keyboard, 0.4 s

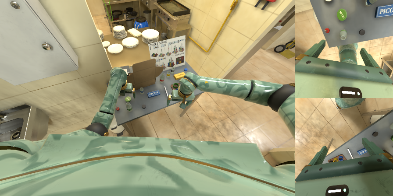R 190 549 285, 0 100 0, -100 0 4, 110. L -151 581 364, -1 100 3, 100 1 -4, 110. Base. Camera 808, 0 86 51, 100 0 0

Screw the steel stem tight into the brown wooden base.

R> r1 L> d20 f17 s40 k1 e1
